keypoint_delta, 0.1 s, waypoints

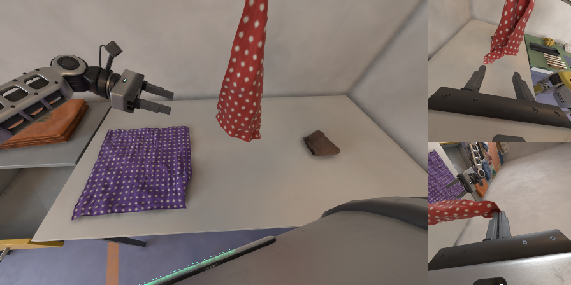R 86 -61 350, -94 26 21, -26 -96 6, 2. L -130 252 345, 91 41 6, 7 0 -100, 58. Base. Head -17 52. Camera 1342, 0 78 62, 100 0 0

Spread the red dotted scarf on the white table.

R500500498502504503500496503 L499500498501500503499500503 B500500500 E502499
